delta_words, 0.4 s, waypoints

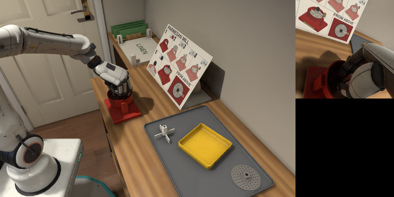R -162 682 819, 0 100 -1, 100 0 -10, 13, tips 22 49 176, 34 82 178, 9 83 178, -14 57 93, -30 56 84. Camera 786, -3 66 75, 100 4 0

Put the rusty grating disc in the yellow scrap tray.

R up 15 tipaway 0 close 13t501507497i499496498m499495499r500500494l501502494
